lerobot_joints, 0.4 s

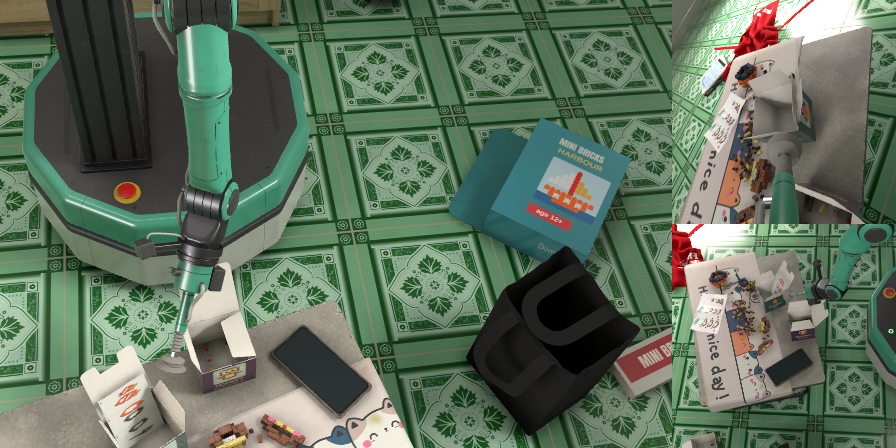R joints 90 76 17 77 29 -38 -144, -24 -580 116, -30 -66 -68, -47 73 -50, 40. Torso joints 373. Camera 20 -1147 1372, 17 53 -83, 98 -16 9
{"j1.pos": 90.2, "j2.pos": 76.2, "j3.pos": 17.0, "j4.pos": 76.5, "j5.pos": 29.1, "j6.pos": -37.8, "j7.pos": -143.7, "grip.pos": 100, "t1.pos": 372.9}

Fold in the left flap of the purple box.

{"j1.pos": 89.5, "j2.pos": 80.2, "j3.pos": 18.2, "j4.pos": 73.5, "j5.pos": 27.3, "j6.pos": -44.2, "j7.pos": -140.6, "grip.pos": 100, "t1.pos": 372.8}
